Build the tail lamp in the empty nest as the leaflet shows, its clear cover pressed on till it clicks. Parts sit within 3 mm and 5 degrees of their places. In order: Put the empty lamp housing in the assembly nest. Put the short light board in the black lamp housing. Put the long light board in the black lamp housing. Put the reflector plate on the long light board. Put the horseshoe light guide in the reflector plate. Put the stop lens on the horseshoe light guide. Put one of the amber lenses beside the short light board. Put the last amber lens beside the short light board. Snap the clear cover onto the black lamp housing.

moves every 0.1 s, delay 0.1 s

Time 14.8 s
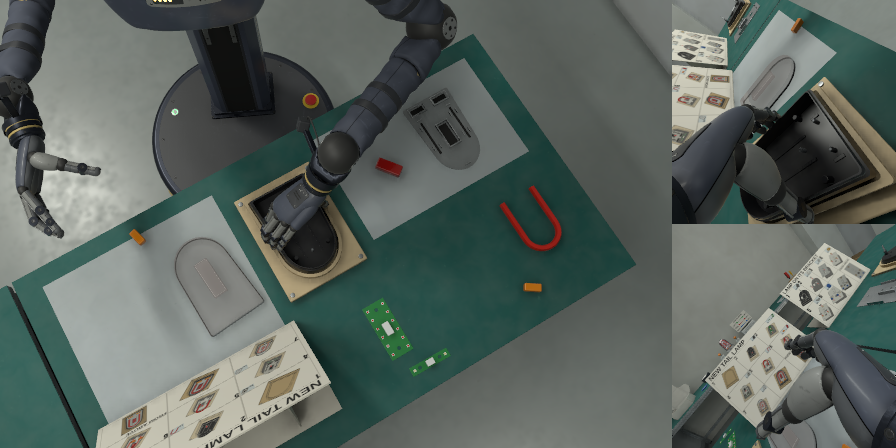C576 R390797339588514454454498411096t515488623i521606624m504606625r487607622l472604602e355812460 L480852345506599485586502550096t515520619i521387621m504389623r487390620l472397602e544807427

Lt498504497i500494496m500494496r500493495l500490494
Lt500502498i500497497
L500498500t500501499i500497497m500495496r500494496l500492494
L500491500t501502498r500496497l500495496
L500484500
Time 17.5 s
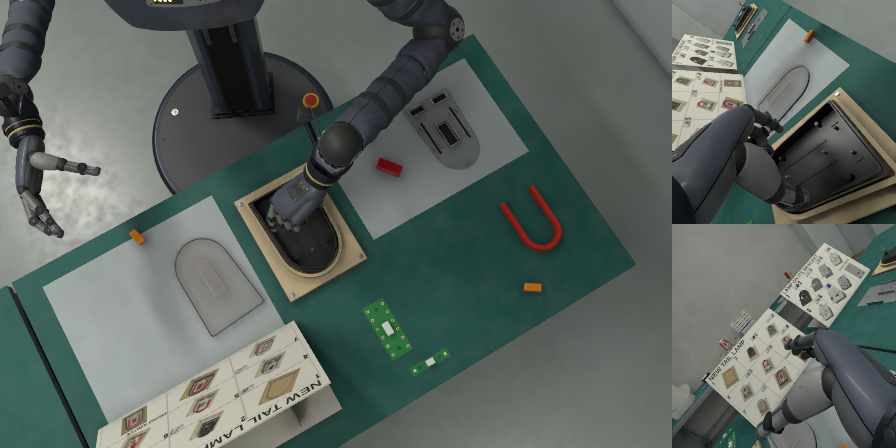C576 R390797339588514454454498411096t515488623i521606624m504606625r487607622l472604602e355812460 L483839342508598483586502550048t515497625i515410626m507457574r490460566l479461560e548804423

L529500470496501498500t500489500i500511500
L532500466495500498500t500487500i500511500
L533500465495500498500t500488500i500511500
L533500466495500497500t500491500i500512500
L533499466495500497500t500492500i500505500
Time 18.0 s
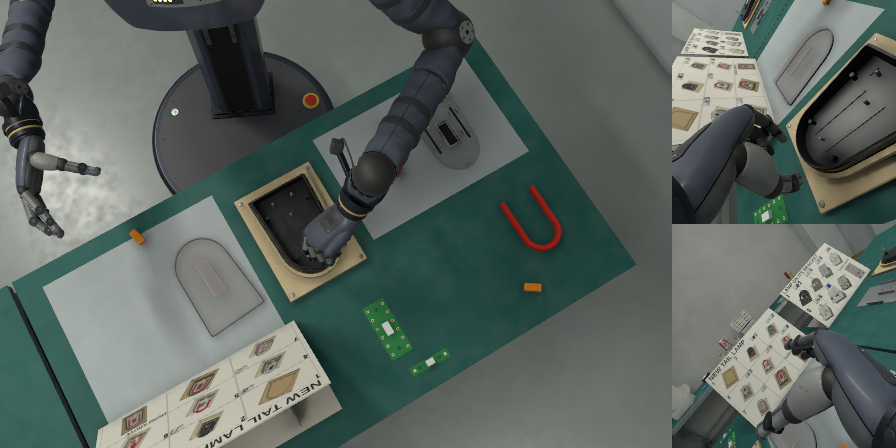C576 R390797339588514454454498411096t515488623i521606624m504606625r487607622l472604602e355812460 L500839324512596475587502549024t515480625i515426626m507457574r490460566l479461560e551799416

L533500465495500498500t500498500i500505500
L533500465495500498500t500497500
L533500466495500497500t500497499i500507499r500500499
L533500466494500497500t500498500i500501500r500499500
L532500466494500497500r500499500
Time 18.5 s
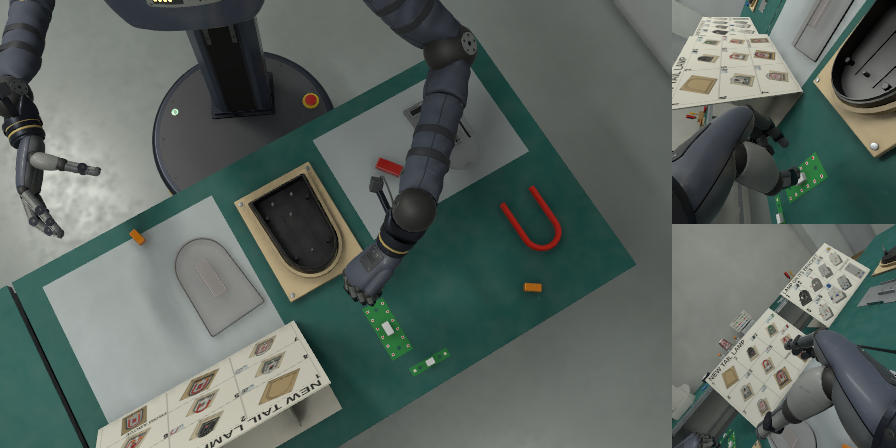C576 R390797339588514454454498411096t515488623i521606624m504606625r487607622l472604602e355812460 L517839306516593467587502549015t515475624i516433625m507457574r490460566l479461560e551796409

L532500466495500497500r500500501
L533501466495500497500i499499500
L533504466495500498500
L532509467495500497500
L528515470494500497500r500500499
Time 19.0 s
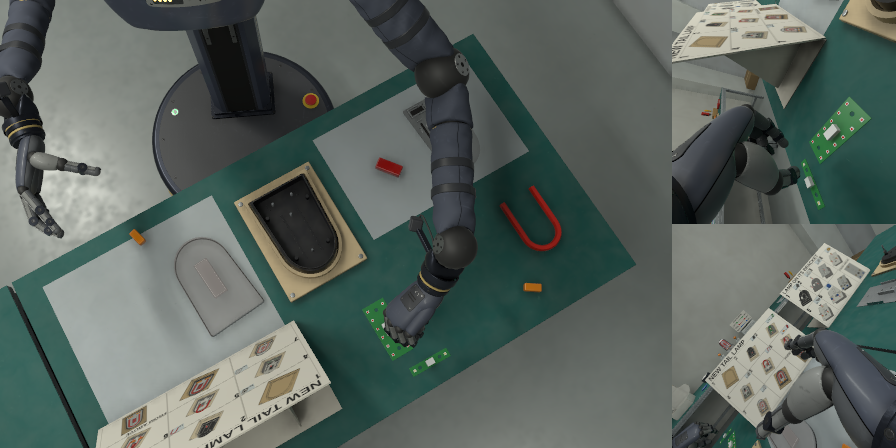C576 R390797339588514454454498411096t515488623i521606624m504606625r487607622l472604602e355812460 L538841285520588458588503548016t515475625i515431626m507457574r490460567l479461560e544792392

L523520476494500497500
L516521483496500497500
L509516491497499498500
L504510496
L502504499499500499500
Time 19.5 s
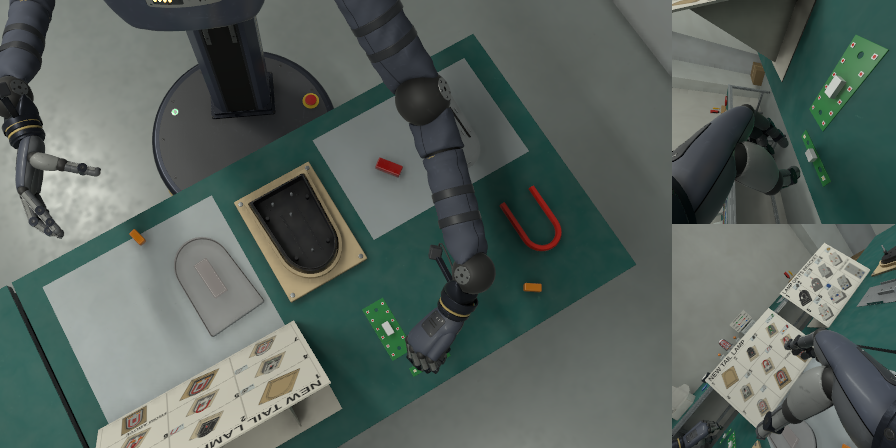C576 R390797338588514454454498411096t515488623i521606624m504606625r487607622l472604602e355812460 L545850276523585452587504548016t515475625i515431626m507457574r490460566l479461560e537791383

hold
hold
L500506501
L500512501499500500500
L499514500
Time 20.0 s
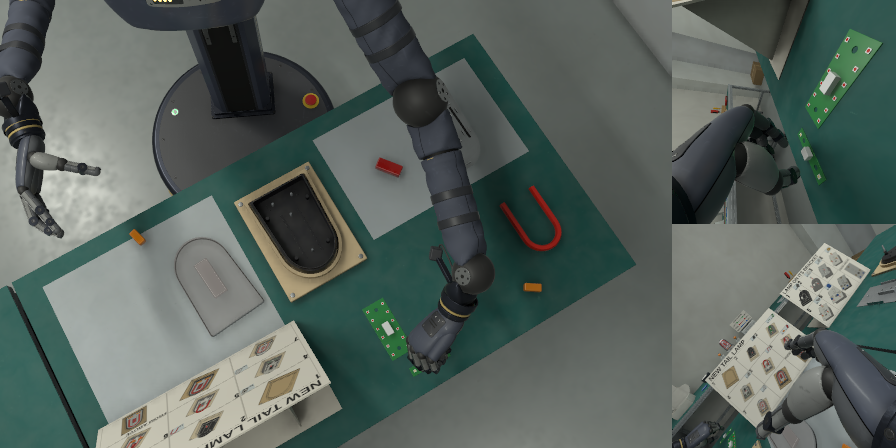C576 R390797339588514454454498411096t515488623i521606624m504606625r487607622l472604602e355812460 L546853276524584451588504548016t515475625i515431626m507457574r490460566l479461560e535791382

L499514500t500495500i500505500
L500510500t500494500i500506500
L500507500t500494500i501506500
L500504500t500495500i501506500
Lt501495500i501506500
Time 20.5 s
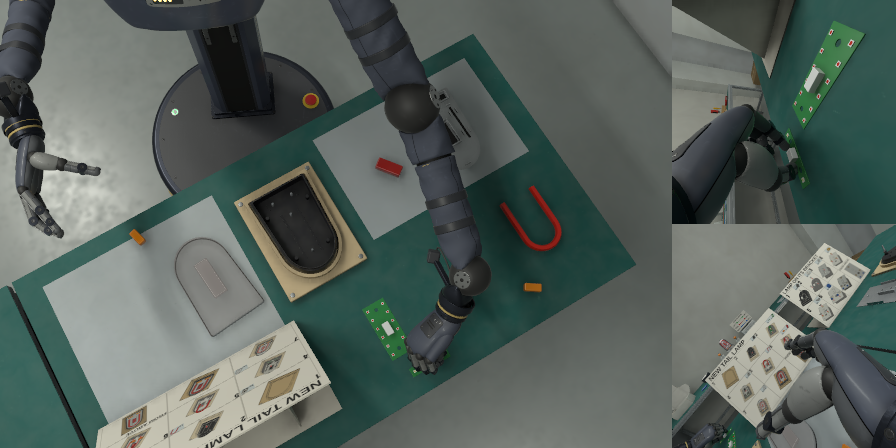C576 R390797339588514454454498411096t515488623i521606624m504606625r487607622l472604602e355812460 L546857276524583450588504548007t513469625i516438626m507457574r490460566l479461560e532791379

Lt501495500i500506500
Lt502494499i500501499
L501503501i501506498
Lt503490497i502510497m500500498r500500498l500500498
L500500501t503488496i503515495m500500497r500500497l501500497
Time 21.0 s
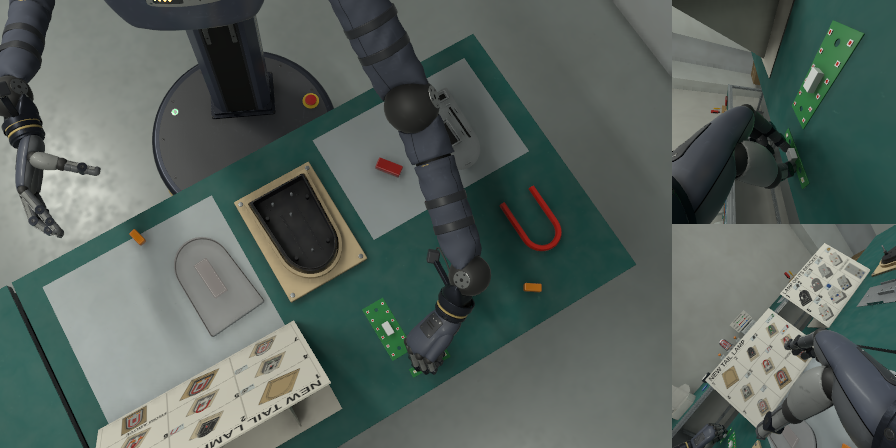C576 R390797339588514454454498411096t515488623i521606624m504606625r487607622l472604602e355812460 L546857276524583450588504548003t513466625i516439626m507457574r490460565l479461559e532791379

L500488501m500500497
L500474501t502489497i502512496m500500497r500500497l501499497
L495466506500499500500t501492498i500508498m500500497r500500497
L488469514t501493498i500506498m500500497l500500498
L479478524t501492498i500507498m500500497r500499498l500500498
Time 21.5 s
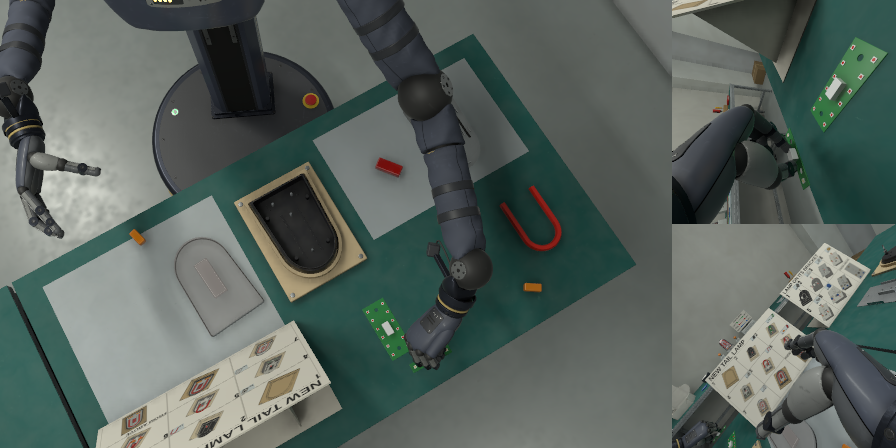C576 R390797339588514454454498411096t515488623i521606624m504606625r487607622l472604602e355812460 L543845279525584451587503549003t514467625i516441626m507456569r490460561l479460555e541793389

L472488532t501491498i501509498m500500497r500499498l500499498
L468495536t501490497i501510497m500500497
L467498537t501489497i502511497m500500497r500499498l500499498
L466500537t501488496i502512496r500499498
L466500536t501486496i502513496m500499498l500499498
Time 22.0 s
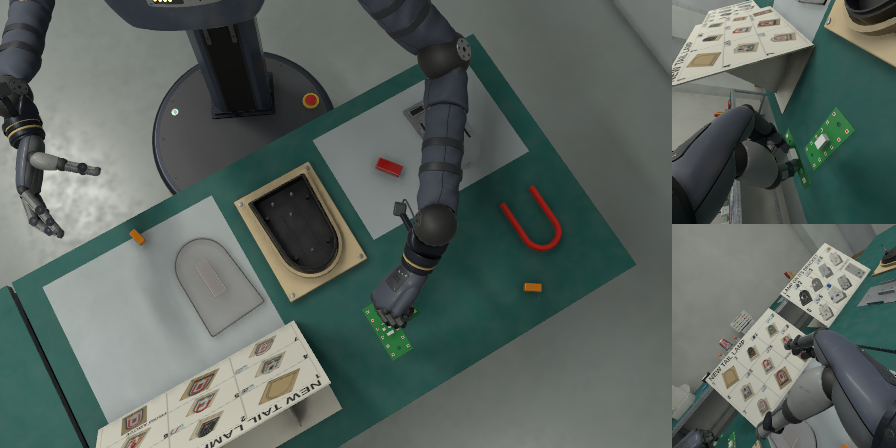C576 R390797339588514454454498411096t515488623i521606624m504606625r487607622l472604602e355812460 L528841297525583451587503549003t514467625i516441626m507456565r490459558l479459553e548798406

L467500536500499500500t502486496r499499498
L468500537t502487496i502513495
L467500537m500500499r499499499
L467500537
L467500537t502489497i502511497
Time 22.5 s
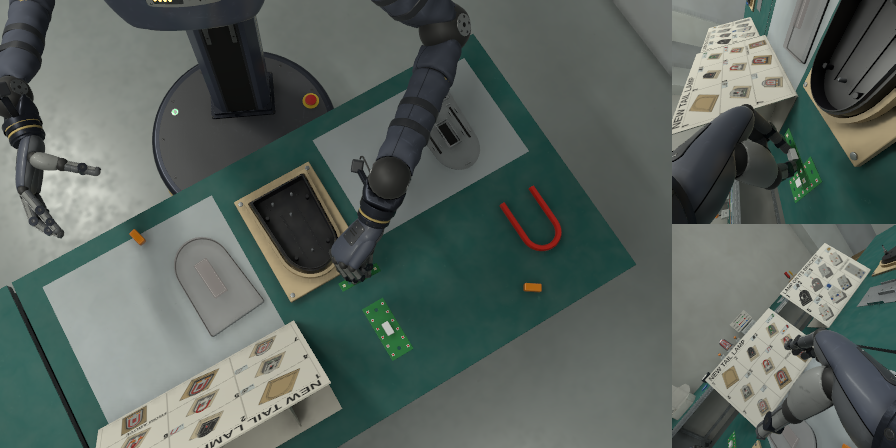C576 R390797339588514454454498411096t515488623i521606624m504606625r487607622l472604602e355812460 L507841319525583451587503550003t514467625i516441626m507455563r490457556l478458551e549803425

L467500536t501492498i501507498
L467501536t501493498i501506498m500500501r500500501l500500501e484514526
L467501537m500500502l501501502
L467500537500499500500m500500503r500501502
L467501537
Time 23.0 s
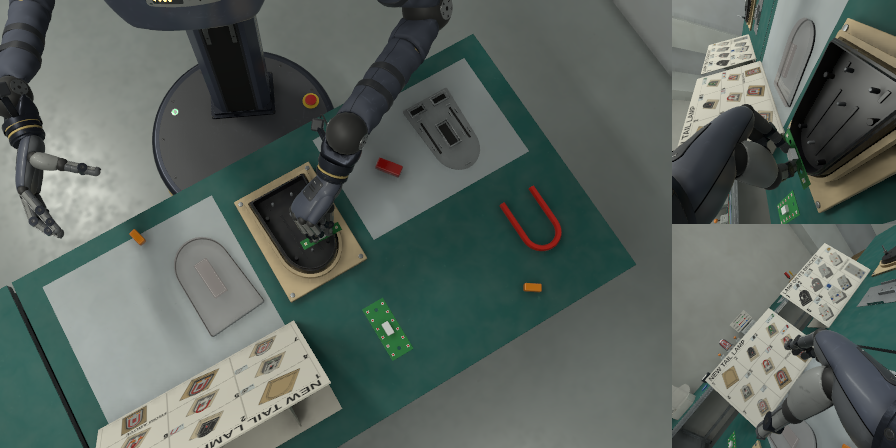C576 R390797339588514454454498411096t515488623i521606624m504606625r487607622l472604602e355812460 L491841338525583451586503550004t514467625i516441626m507455564r490457557l478459552e543808437

L468503536t501492498i501508498
L470504533t501493498i501507498r500500501l500500501
L475506527501500500500m500501501
L482508521
L489506513
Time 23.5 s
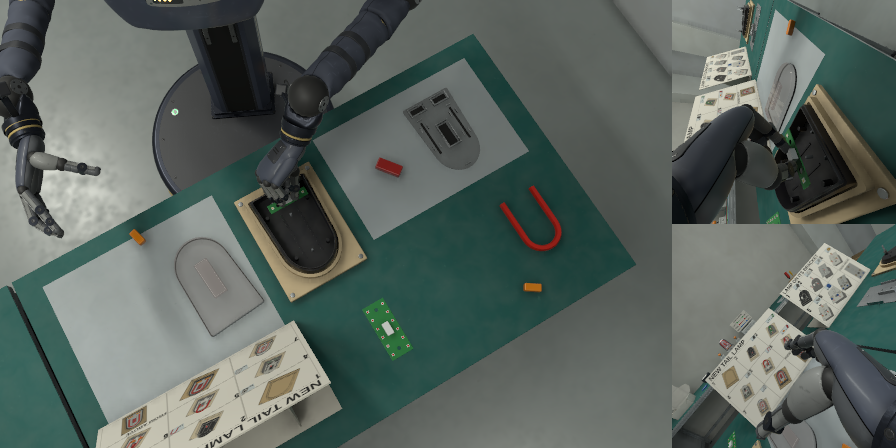C576 R390797339588514454454498411096t515488623i521606624m504606625r487607622l472604602e355812460 L474844356526584451586503551004t514467624i516441626m507456566r490458559l478459554e530814453

L494504506
L498502502
hold
hold
L500505499499499499500
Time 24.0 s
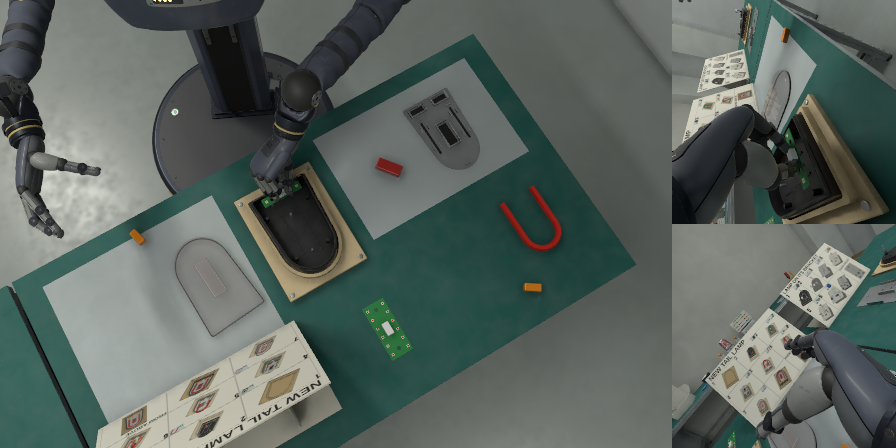C576 R390797339588514454454498411096t515488623i521606624m504606625r487607622l472604602e355812460 L473845358526584452586503551004t514467624i516441626m507456567r490458559l478459554e529814455

L499509499
L499510500
L500510500
L500508500
L500505500t501495499i501505499
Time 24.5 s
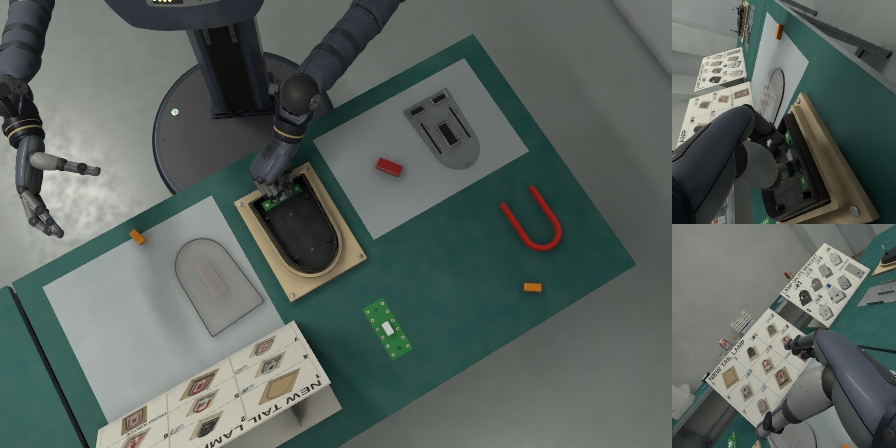C576 R390797339588514454454498411096t515488623i521606624m504606625r487607622l472604602e355812460 L473850357527583451586503552004t514467624i516441626m507456567r490458559l478459554e527814456

L500504500t500498500i500502500
L500503500t500501500i500499500
L500502500t500502500i500498500
Lt500503499i500497499
L500501500t500504500i499496500
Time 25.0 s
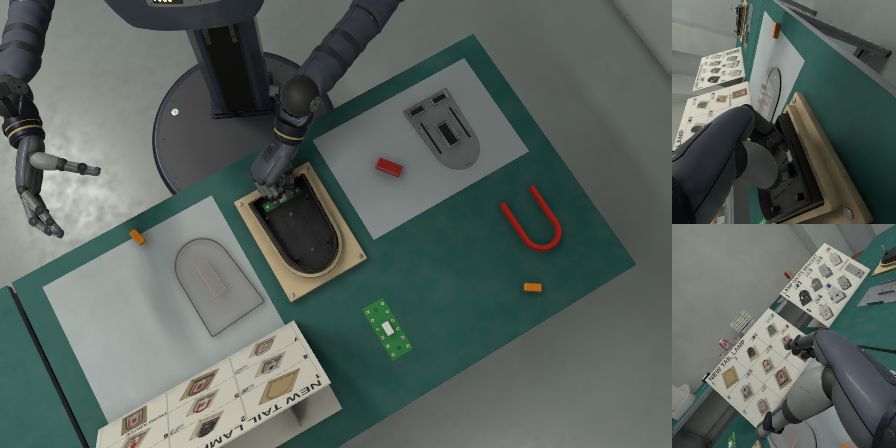C576 R390797339588514454454498411096t515488623i521606624m504606625r487607622l472604602e355812460 L473852357527583451586503552006t514469625i516439626m507456567r490458559l478459554e527814456

Lt501504500i499495500m500500502r500501503l500501502
Lm500502504r500502503l501502503
Lt502503500r500502504
L500499500t502504500i500496499m499501503r500501503l501501503
L500494500t502505500i500495499m499500502
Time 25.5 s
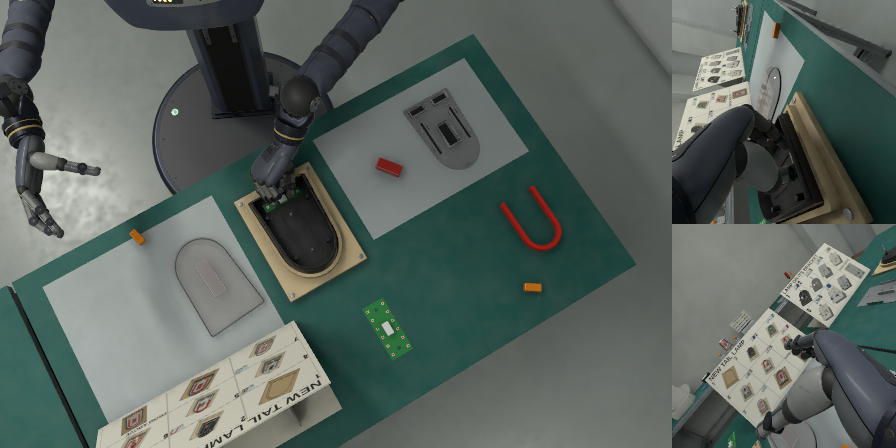C576 R390797339588514454454498411096t515488623i521606624m504606625r487607622l472604602e355812460 L473852357527583451586503552010t514472624i515435626m507458570r490460563l479461557e527814456

L501488498r500500502
L506485492t501501500i500499500m500499502l500500501
L513487485t500499500i500501500m500498502
L522492473499500500500t500495500i500502500r500499500
L529497464t500498500i500501500r500499501e519496472
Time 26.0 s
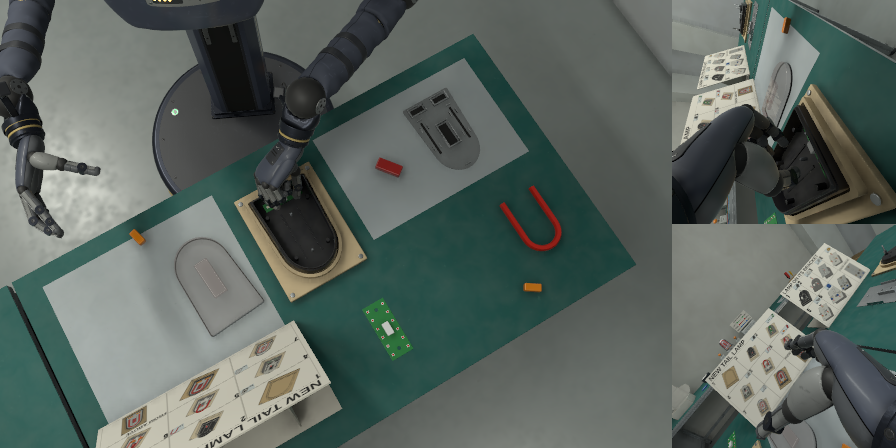C576 R390797339588514454454498411096t515488623i521606624m504606625r487607622l472604602e355812460 L476846353527583451586503551016t516475624i515431625m506457573r490460565l479461559e530814452

L533499459t500497500i500501500e520493469
L534499458499500500500t500494499i501506499m500500498r500500499l500499499e521490468
L534499458t499500500i500499500m500500501r500501500l500500501e520488468
L534500459t500496499i500503499m500500499r500500499l500499500e518488469
L534500459t499504501i499498501m500500502r500500501l500500501e516487469
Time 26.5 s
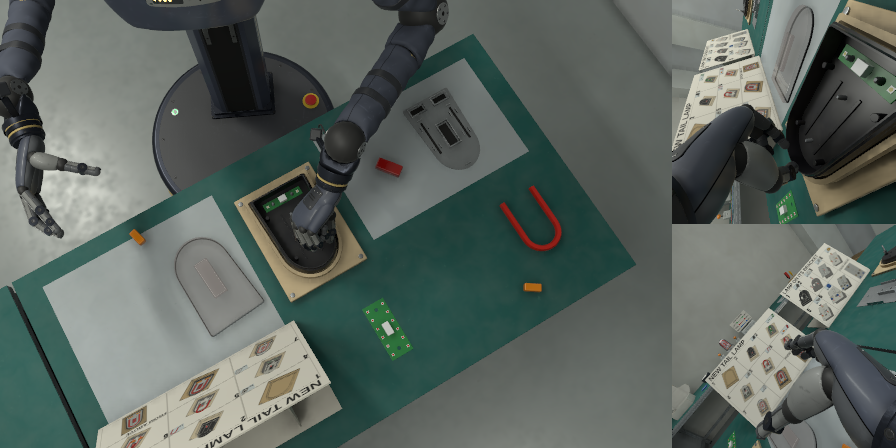C576 R390797339588514454454498411096t515488623i521606624m504606625r487607622l472604602e355812460 L497845328527582450586503551010t515470624i516433624m506456573r490460565l478461559e543808432

L533500458499501500500m500500501e513487470
L533500458
L534501459t500502500
L533503460499500500500
L531506462
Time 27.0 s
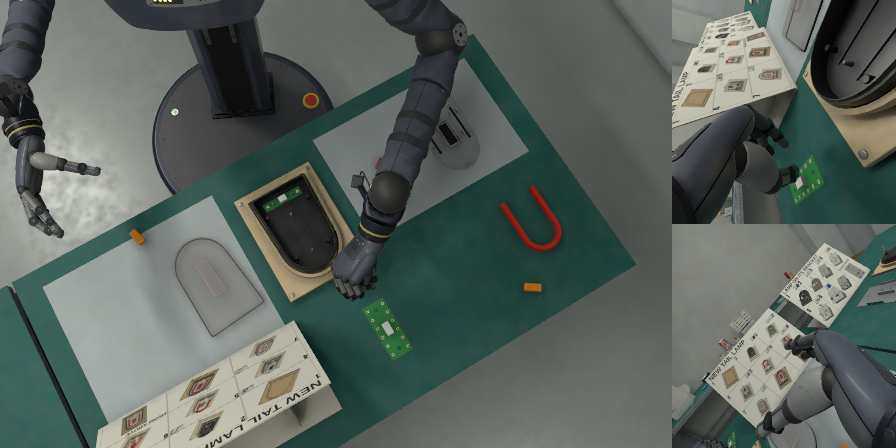C576 R390797339588514454454498411096t515488623i521606624m504606625r487607622l472604602e355812460 L514846307527582449586504551014t515473624i515432625m506457574r490460566l478461560e548802418

L525509469499500499500
L518510477
L511508486499500500500
L506505494
L502503499
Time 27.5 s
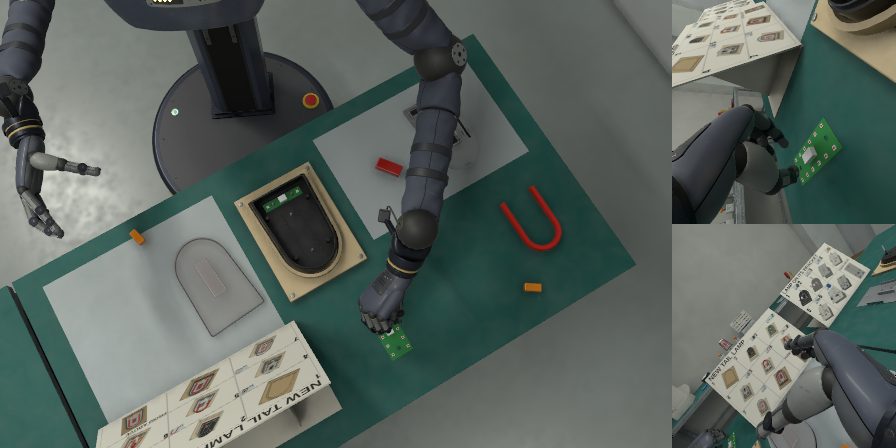C576 R390797338588514454454498411096t515488623i521606624m504606625r487607622l472604602e355812460 L525850293527581448586504551014t515474624i515432625m506457574r490460566l478461560e547799406

hold
hold
L499505500
L499509499
L499512500
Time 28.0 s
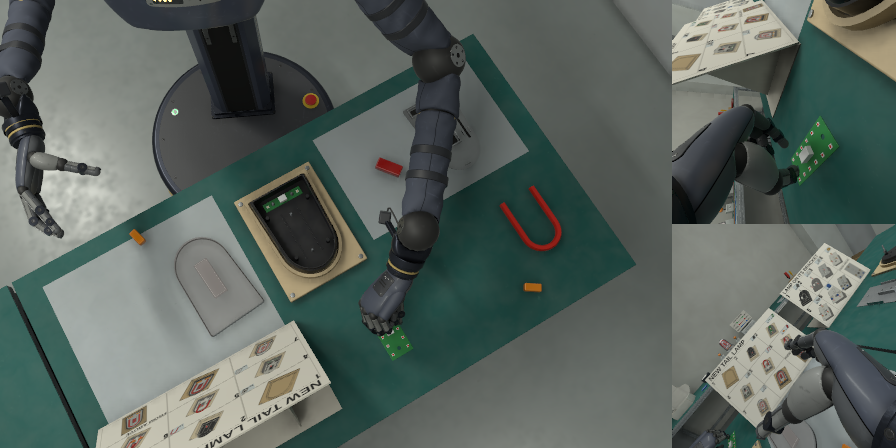C576 R390797339588514454454498411096t515488623i521606624m504606625r487607622l472604602e355812460 L525853293527581448586504551014t515474624i515432625m506457574r490460566l478461560e545800405

L500513500t500496500i500504500
L500512500t500495500i500505500
L500507500t500495500i500505500
L500504500t500496500i500505500
L499503501t500496500i500505500
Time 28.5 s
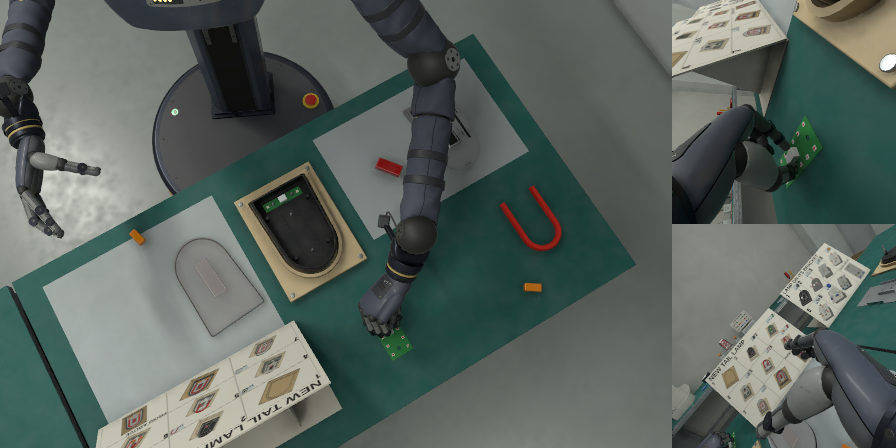C576 R390797339588514454454498411096t515488623i521606624m504606625r487607622l472604602e355812460 L525857293527581447586504551006t514469624i515438626m506456574r490460566l478461560e544801405

Lt501496500i500506500
L500502500t502495500i501506500
Lt502500500i501507500
Lt502496499i501505499
Lt502490497i502509496m500500498r500500498l501500499
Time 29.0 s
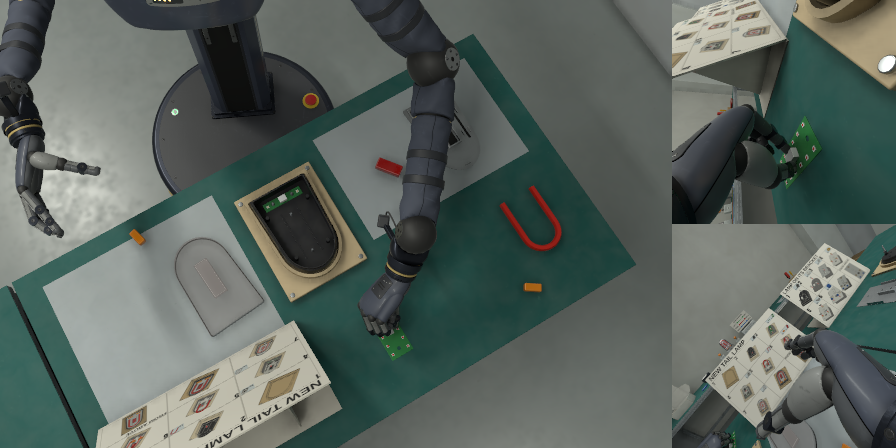C576 R390797339588514454454498411096t515488623i521606624m504606625r487607622l472604602e355812460 L525857293527580447586504551004t514468625i516442627m506456574r490460566l478461560e544801405

Lt502484495i502513494m500500497r500500497l501500497
L501500501t503483495i503515494m500500497
L500487501m500500497r500500497
L499473501t502487496i502513495m500500497r500500497l501499497
L495467506t501492498i500509497m500500497
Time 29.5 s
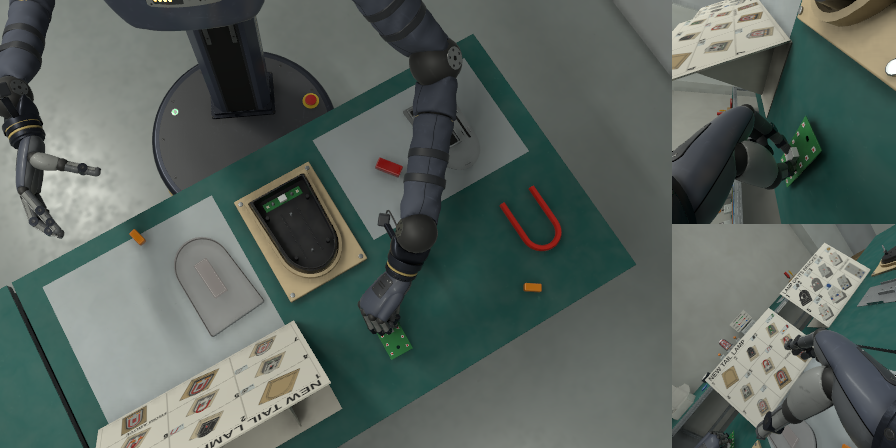C576 R390797338588514454454498411096t515488623i521606624m504606625r487607622l472604602e355812460 L525854293527581448586504551001t514466624i517442626m506456571r490460562l479461557e545800405

L489469514t501493498i500507498m500500497r500500497
L480478523m500500497l500500498
L472487531i501508498m500500497r500499498l500499498e502508524
L469495535t502490497i502510496m500500497r500499498
L468499536t502489497i502512496l500499499
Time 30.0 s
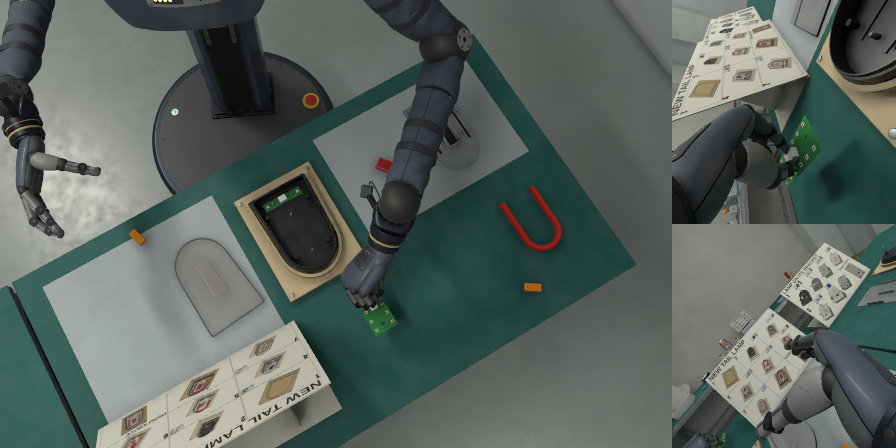C576 R390797339588514454454498411096t515488623i521606624m504606625r487607622l472604602e355812460 L514842305527581447586504551002t514467624i516442626m506456566r490459559l479459553e549800413

L468500536t502487496i502512495m500499498r500499498l500499499
L468500536t502486495i502513495m500499498l500499499
L468500536t502487496i502512496
L467501536t501492498i501508498r499499499l500500499
L468503535t501493498i501507498r499499500
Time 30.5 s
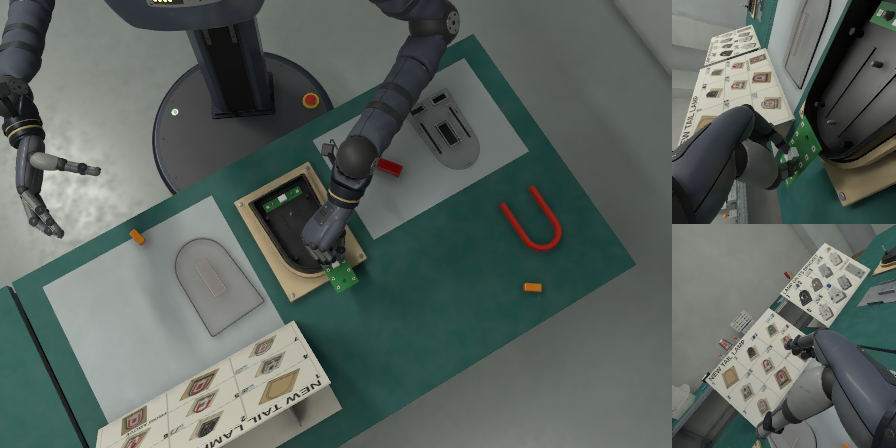C576 R390797339588514454454498411096t515488623i521606624m504606625r487607622l472604602e355812460 L495841327527581447586504551003t514466624i516442626m506455563r490458557l478458551e544808430

L471505533m500500501l500501501e480514527
L476507527r500500501e481512524
L482507521m500501502e486508518
L489506513e492505511
L494504506e495503505
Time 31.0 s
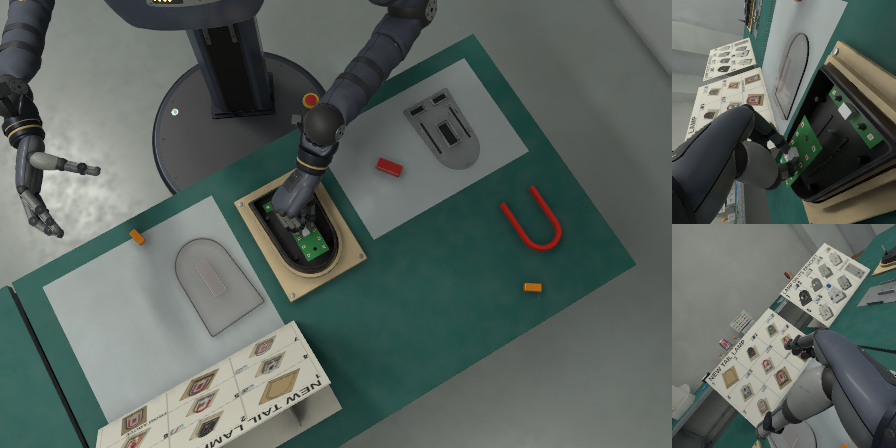C576 R390797339588514454454498411096t515488623i521606624m504606625r487607622l472604602e355812460 L483845340527581447586504551003t514467624i516442626m507456565r490458557l478459552e536813441

Le498501502
hold
hold
L500506500500499499500
L500511499
L499512499499499499500
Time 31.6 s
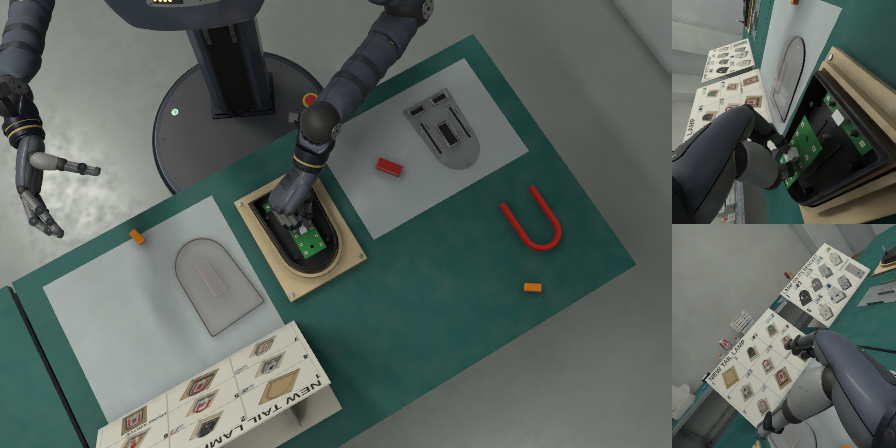C576 R390797339588514454454498411096t515488623i521606624m504606625r487607622l472604602e355812460 L482847341528581448586503551003t514467624i516442626m507456565r490458558l478459552e534814442

L500511500
L500510501
L500507500
L500505500
L500503500t500494498i501506498
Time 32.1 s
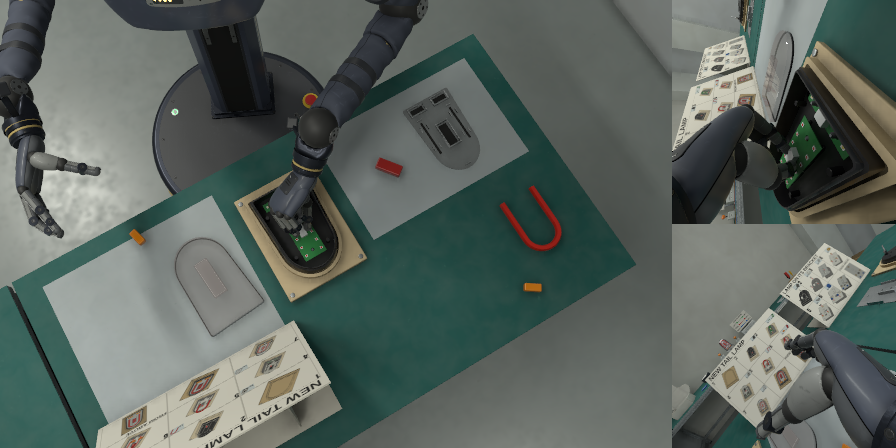C576 R390797339588514454454498411096t515488623i521606624m504606625r487607622l472604602e355812460 L482852340529580447585503552003t514467624i516442626m507456565r490458558l478459552e532815444

L500502500t500498500i500502500
Lt500501500i500499500
Lt501502500i500498500
L500500499t501503500i500497500
Lt500504500i499496500
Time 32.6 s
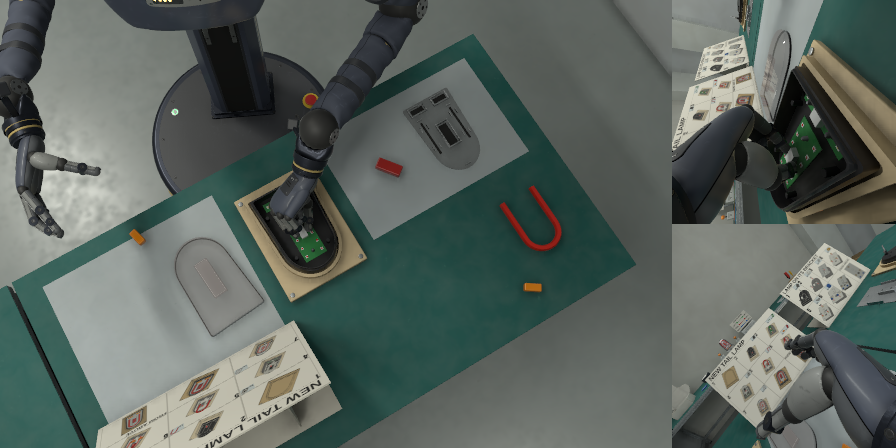C576 R390797339588514454454498411096t515488623i521606624m504606625r487607622l472604602e355812460 L482853340529580447585503552005t514469624i516441626m507456565r490458558l478459552e532815443

Lt500505500i499493500m500500502r500502503l501502502
Lt500502500i499495499m500499504r500503504l501502503
Lt501500500m500500504r500501506l501501506
Lt501500500
L500493501t501501500i500498500m500500502r500499503
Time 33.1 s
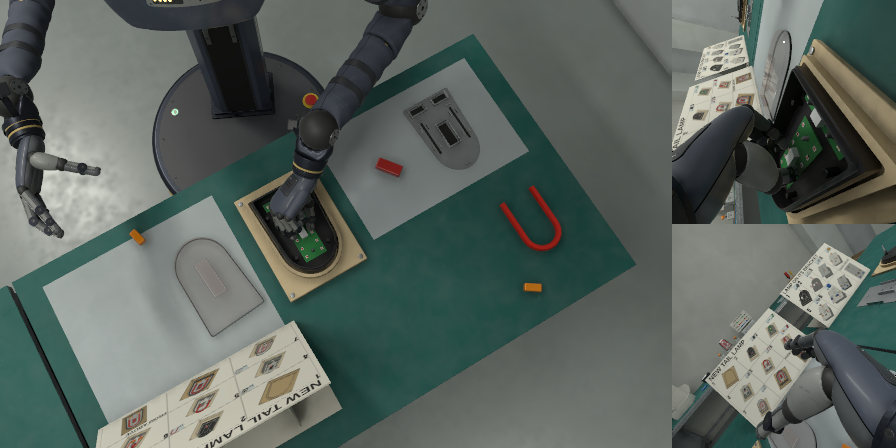C576 R390797339588514454454498411096t515488623i521606624m504606625r487607622l472604602e355812460 L482853340529580447585503552013t514473625i515434625m507455569r490460562l479461556e532815443

L500485501m500500502r500500502l500500502
L500479500r500500502
L500477499m499500502
L500480499m499500502
L500485500
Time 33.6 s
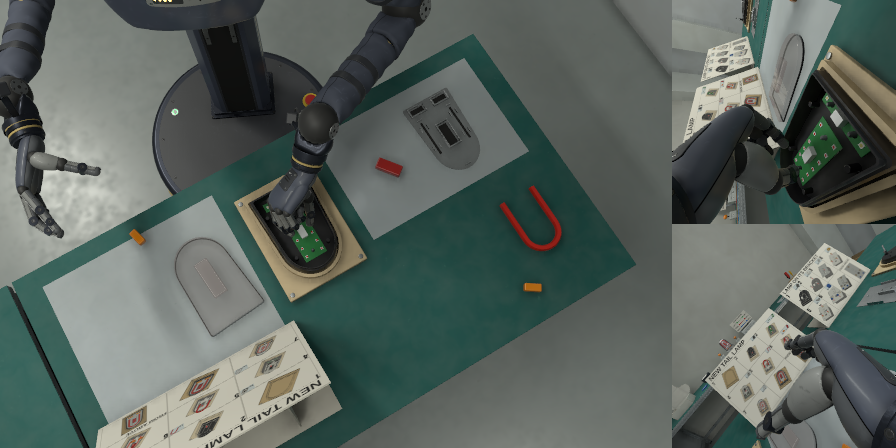C576 R390797339588514454454498411096t515488623i521606624m504606625r487607622l472604602e355812460 L482843340529580447585503552014t515473624i515432625m506456572r490460566l479461560e534814441

L500492500m500500502
L500497500
hold
Lm500500501
hold
Lt500503501i500497501
Lt500513502i499485502
